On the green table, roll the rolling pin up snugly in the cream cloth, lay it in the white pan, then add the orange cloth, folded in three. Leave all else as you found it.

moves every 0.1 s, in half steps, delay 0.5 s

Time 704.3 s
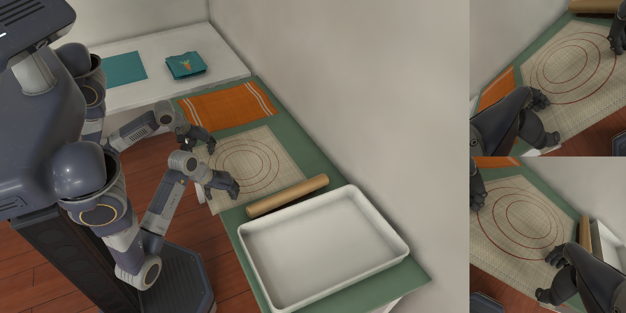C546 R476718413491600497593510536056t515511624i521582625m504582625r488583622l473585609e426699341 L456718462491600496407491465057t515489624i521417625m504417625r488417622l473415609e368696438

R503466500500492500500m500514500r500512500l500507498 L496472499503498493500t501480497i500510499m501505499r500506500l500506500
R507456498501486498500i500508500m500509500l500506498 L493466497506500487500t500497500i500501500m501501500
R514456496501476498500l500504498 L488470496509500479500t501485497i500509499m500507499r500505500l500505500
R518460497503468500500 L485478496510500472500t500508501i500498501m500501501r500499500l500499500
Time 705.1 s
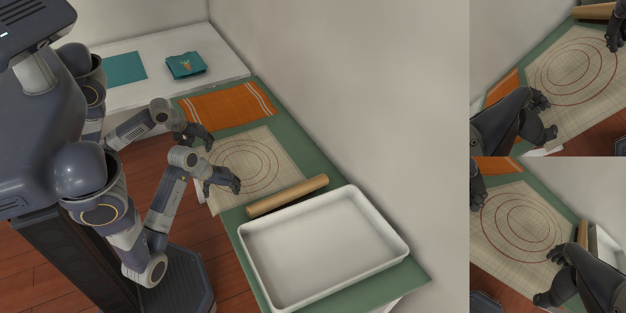C546 R477711413491600496591510541079t514500624i521593625m503595626r488594622l473591608e430699342 L456712462496600498407496464037t515476623i521425625m504422625r488423622l473421609e366695437

R551492494503464500500 L480502497508500481500
R552494493503464497500 L478504495507500482500
R553494491503464497500 L479504494507500482500
R553494491503464500500 L479504494508500481500
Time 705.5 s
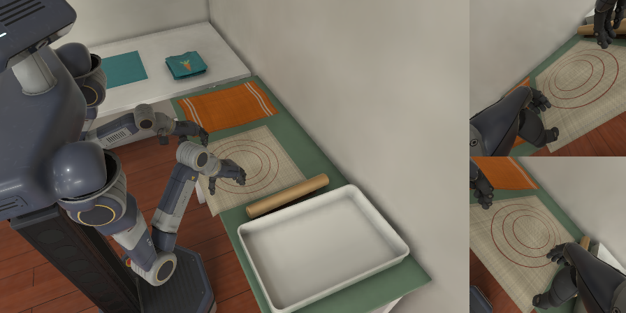C546 R482703412493600495577509564080t514499624i521594625m503595626r488595622l473592608e436698344 L453708461517598507409519464044t515482624i521423626m504423626r488422622l473421609e347686433

R550496492503464500500 L479504494507500482500
R550496492504464498500 L480504497507500482500
R552494493504464498500 L480504497507500482500
R552494493503464497500 L478504495507500482500
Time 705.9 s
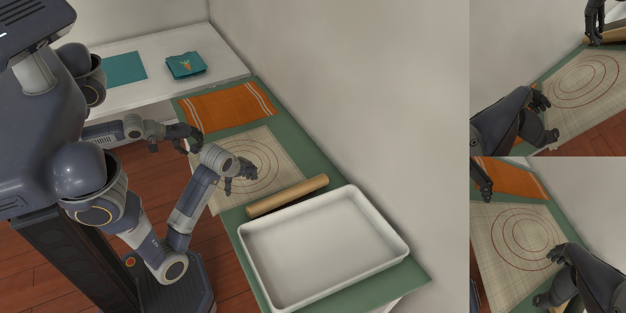C546 R493702411494600495556507583080t514499624i521594625m504594626r488595622l473592608e445696344 L449708461532594512413534465046t515483624i521423626m504423625r488422622l473420609e334674428

R552496493501464498500 L479504494507500482500
R552496493503464500500 L480504497507500482500
R552494493504462498500 L480502497507500482500
R549496493503462497500 L480502497507500482500
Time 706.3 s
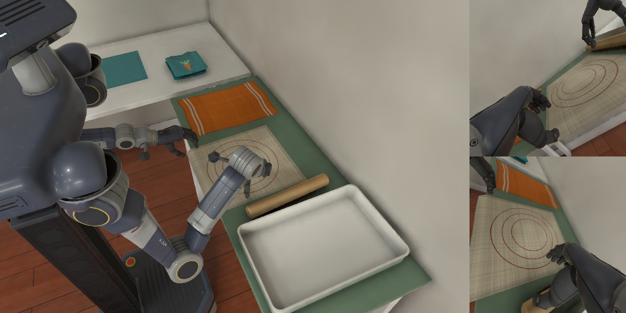C546 R505701409496600496530505595080t514499624i521594625m504594626r488595622l473592608e456692343 L446709460544588517418548468046t515483624i521423626m504423625r488422622l473420609e328663421

R543500494501464498500 L483504496507500482500
R541506494503464500500 L487504497504500485500
R535512495504466498500 L493502499504500488500
R527514496503468497500 L497500500503500490500
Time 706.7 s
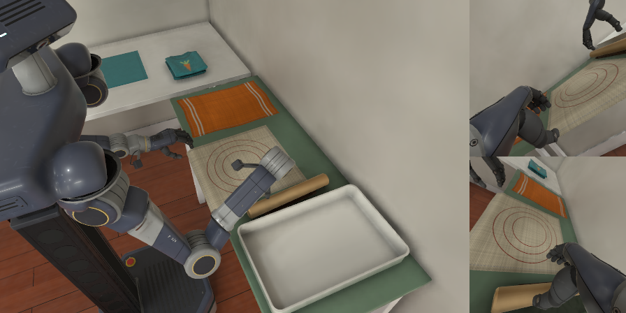C546 R515700408498600497506504600080t514499624i521594625m504594626r488595622l473592608e468685343 L442710459554581521425558470046t515483624i521423626m504423625r488422622l473420609e327656414

R517512498501476498500 L498500499502500494500
R510506498501486498500 L498500499501500496500
R504502498501492498500
L497500500
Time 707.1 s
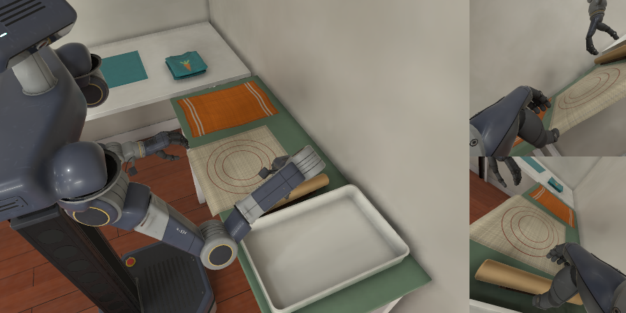C546 R528700407499600498474501597080t514499624i521594625m504594626r488595622l473592608e479676345 L439710458565571526434570474046t515483624i521423626m504423625r488422622l473420609e328654411

hold
hold
hold
hold
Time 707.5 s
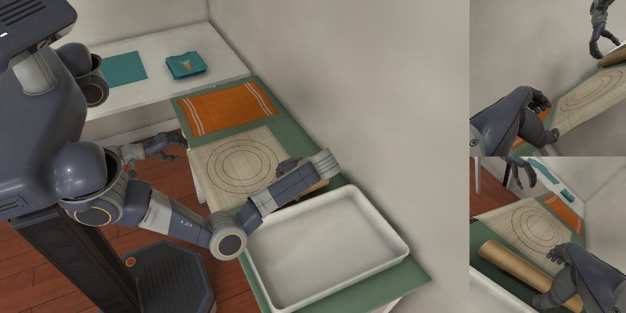C546 R532703406500600500457500590080t514499624i521594625m504594626r488595622l473592608e484671347 L439710458569567527438574475046t515483624i521423626m504423625r488422622l473420609e329655410

R497508500t501505500i500495500m500496500r500495500l499494501
R497520500l499494501
R499532502t500505500i500495500m500496500l499496500
R499538502500502500500t500505500i500495500m500495500r500495500l500501499
R497538500t500505500i500495500r500495500
R498532499t500505500i500495500m500495500r500495500l499503498
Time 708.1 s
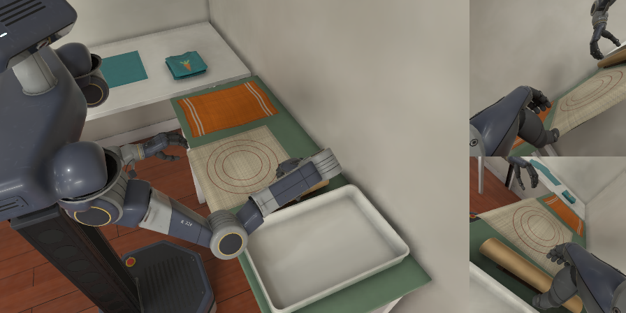C546 R533703406500600500455500590080t514499624i521594625m504594626r488595622l473592608e485670347 L439710458569567527438574475046t515483624i521423626m504423625r488422622l473420609e329656410

R498524499t500505500i500495500m500495500r500495500l499503498
R498514499t500505500i500495500m500495499r500495500l499504498
R498506499t500505500i500495500m500495499r500495500l499508498
Rt500504500i500495500m500495500r500495500
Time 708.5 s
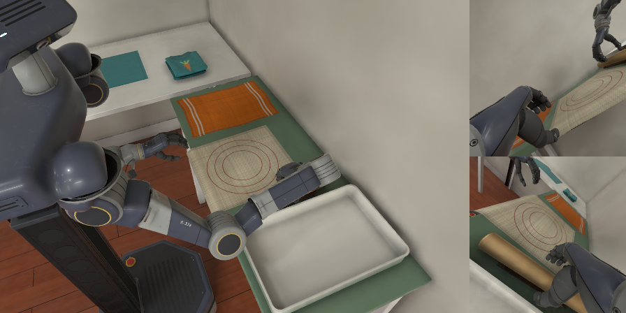C546 R533710407500600500456500590069t515505624i521588625m504589626r488589622l473583611e483672348 L439710458569567527438574475046t515483624i521423626m504423625r488422622l473420609e329656410

Rt500504500i500495500m499495500r500495500
Rt500504500i500495500m499495500r500495500
Rt500504500i500495500m500495500r500495500
Rt500504500i500495500m500495500r500495500
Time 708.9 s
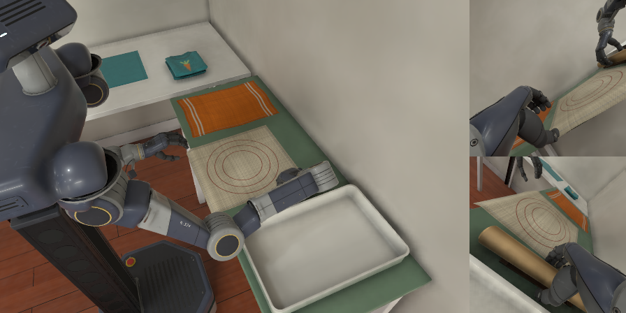C546 R533715407500600500456500590056t515511624i521581625m504583626r488583622l473582611e482673348 L439710458569567527438574475046t515483624i521423626m504423625r488422622l473420609e329656410

Rt500504500i500499500m500495500r500495500
Rt500504500m500495500r500495500
Rt500502500i500498500m500499500r500499500
Rt500509498i500494499m500499499r500498499
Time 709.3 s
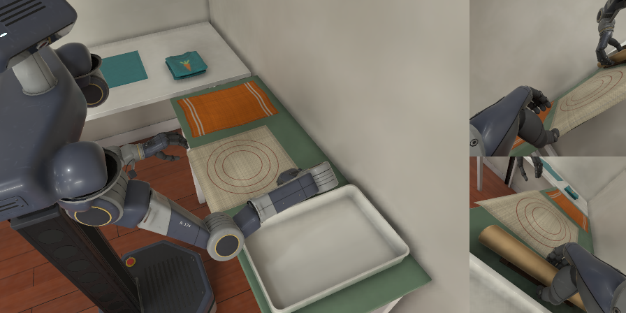C546 R533715407500600500456500590045t515516624i521575625m504576625r488577622l472590609e482673348 L439710458569567527438574475046t515483624i521423626m504423625r488422622l473420609e329656410

Rt501516496i500490498m500497498r500497499
Rt501518496i500490498m500495498l500499500
Ri499489498m500494499
hold
Rl500498500
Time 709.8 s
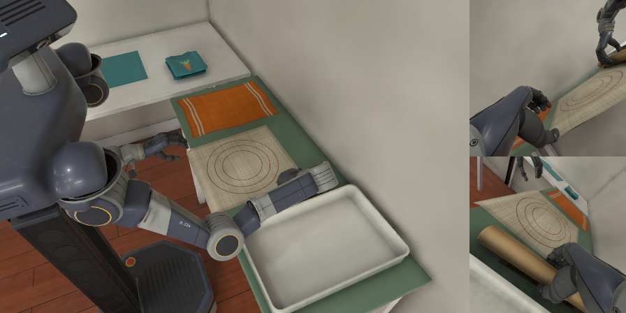C546 R533715407500600500456500590038t515519625i521572626m504572626r488572622l472590609e482673348 L439710458569567527438574475046t515483624i521423626m504423625r488422622l473420609e329656410

hold
R497492500498502499500
R497484500498504499500e502498491
R496470502500510500500t501517496l500499500
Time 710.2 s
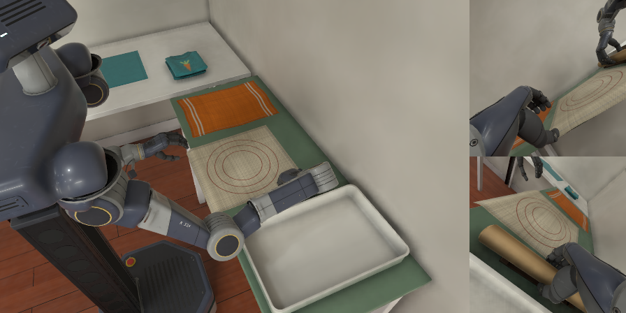C546 R533716407500600500456500590035t515521624i521571625m504571625r487572622l472589609e482673348 L439710458569567527438574475046t515483624i521423626m504423625r488422622l473420609e329656410

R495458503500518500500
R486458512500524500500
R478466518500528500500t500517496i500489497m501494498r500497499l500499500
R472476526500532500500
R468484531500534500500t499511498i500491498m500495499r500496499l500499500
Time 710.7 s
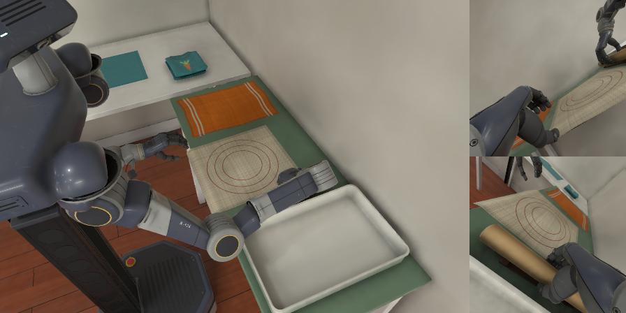C546 R532715407500600499457501590035t516521624i520571626m503571625r487571622l472587609e482673347 L439710458569567527438574475046t515483624i521423626m504423625r488422622l473420609e329656410

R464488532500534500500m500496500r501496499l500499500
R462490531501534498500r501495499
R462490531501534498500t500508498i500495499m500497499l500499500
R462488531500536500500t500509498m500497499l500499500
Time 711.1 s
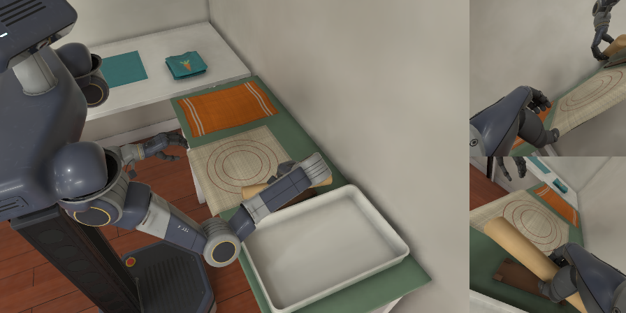C546 R530707409500600499473501596024t516528623i520567625m504568625r487570621l472586609e479676345 L439710458569567527438574475046t515483624i521423626m504423625r488422622l473420609e329655410

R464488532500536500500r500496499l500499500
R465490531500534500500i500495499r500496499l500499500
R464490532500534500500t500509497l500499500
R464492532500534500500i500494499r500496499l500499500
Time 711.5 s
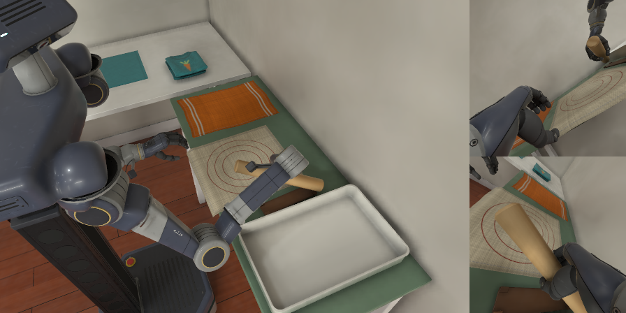C546 R523704416500600500500500600015t515532622i520561624m504563624r488568621l472584609e472683346 L439710458569567527438574475046t515483624i521423626m504423625r488422622l473420609e329656410

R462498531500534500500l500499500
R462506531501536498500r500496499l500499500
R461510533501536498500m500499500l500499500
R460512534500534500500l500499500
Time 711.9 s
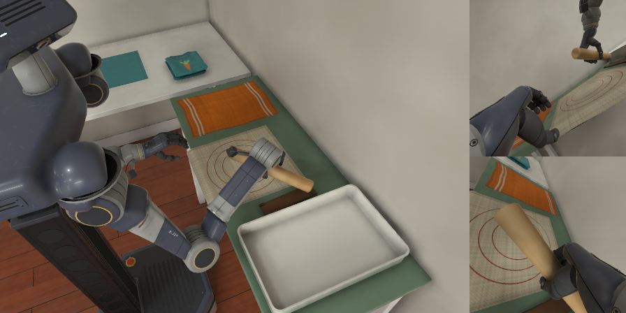C546 R515703423500600499527501596013t515533623i521561624m504561624r488567621l472583609e465688348 L439710458569567527438574475046t515483624i521423626m504423625r488422622l473420609e329656410

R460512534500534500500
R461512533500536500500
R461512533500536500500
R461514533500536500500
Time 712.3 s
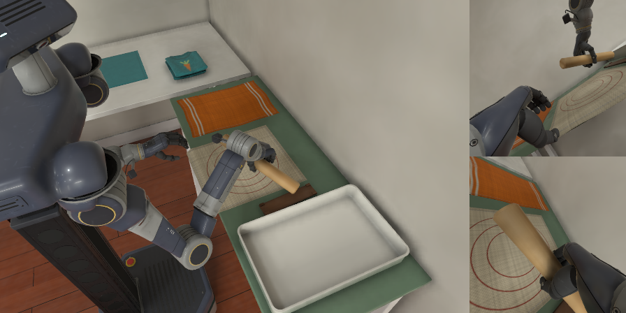C546 R507703430500600500552500586013t515533622i521560624m504561623r488567621l472582609e459691351 L439710458569567527438574475046t515483624i521423626m504423625r488422622l473420609e329656410

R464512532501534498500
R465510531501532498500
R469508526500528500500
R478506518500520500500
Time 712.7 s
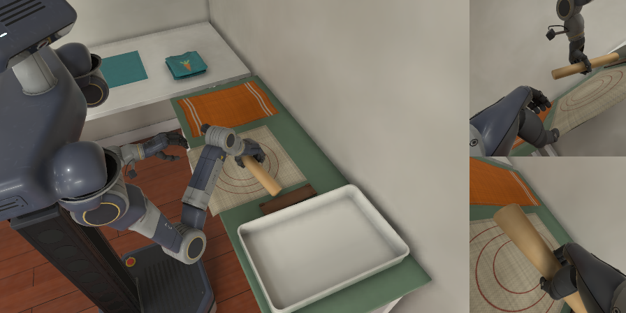C546 R498706437500600500573500569013t515533622i521560624m504561624r488567621l472581609e455692355 L439710458569567527438574475046t515483624i521423626m504423625r488422622l473420609e329656410

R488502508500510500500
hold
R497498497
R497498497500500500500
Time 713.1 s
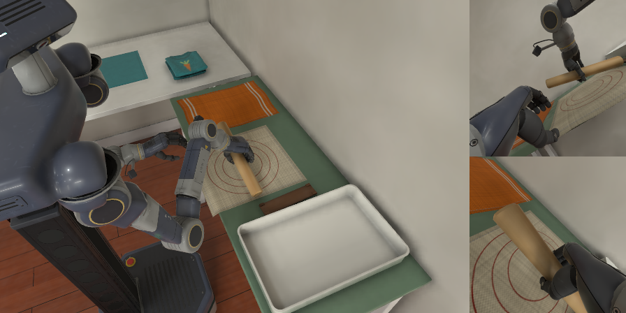C546 R490709445500600500588499548013t515533622i521560624m504561624r488567621l472581609e454691361 L439710458569567527438574475046t515483624i521423626m504423625r488422622l473420609e329656410

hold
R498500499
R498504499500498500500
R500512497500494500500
